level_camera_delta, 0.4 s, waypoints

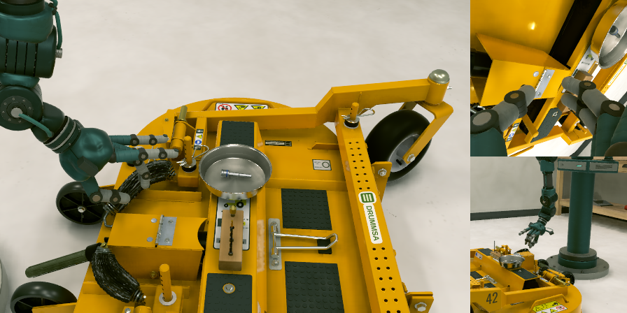R -173 623 636, 60 79 7, 71 -57 42, 29, tips 0 -25 145, 35 101 131, 12 23 146, -12 22 147, -35 103 129. Camera 910, 2 65 76, 100 -3 0

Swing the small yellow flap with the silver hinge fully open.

R449540467523529494501t500500500i500503497m500500500r500500500l500500500
